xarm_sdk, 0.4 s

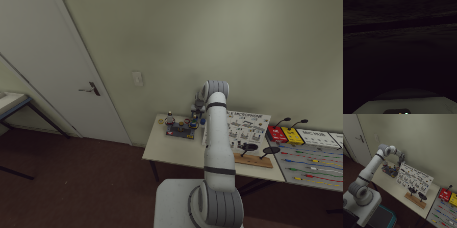R 710 -67 80, 1 0 -100, -16 -99 0, 58. Base. Camera 4 150 849, 69 0 -72, 1 -100 0
arm.set_servo_cartesian([709.6, -66.6, 79.8, -180.0, -0.5, -9.0])
arm.set_gripper_position(445)
base.move(0.0, 0.0, 0.0)

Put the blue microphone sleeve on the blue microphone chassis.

arm.set_servo_cartesian([709.9, -66.6, 53.5, -180.0, -0.6, -9.0])
